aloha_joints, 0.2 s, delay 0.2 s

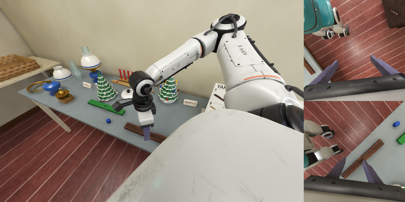R joints 120 54 -127 133 -85 70 15, 326 -218 177, 0 0 -100, 85 -53 -1, 68. L joints 4 131 16 128 134 -79 38, 300 299 360, 0 0 -100, 0 100 0, 128. Torso joints 388. Base. Head -46 43. Camera 128 -60 602, 51 -52 -68, -72 -70 0
[0.063, 2.289, 0.281, 2.226, 2.342, -1.382, 0.662, 1.00, 2.086, 0.945, -2.214, 2.328, -1.489, 1.216, 0.257, 0.53, 0.388, 0.000, 0.000, 0.000, -0.799, 0.752]

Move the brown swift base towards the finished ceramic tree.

[0.061, 2.289, 0.280, 2.228, 2.340, -1.379, 0.663, 1.00, 1.825, 1.114, -2.171, 2.316, -1.742, 1.222, 0.490, 0.53, 0.389, 0.000, 0.000, 0.000, -0.799, 0.752]
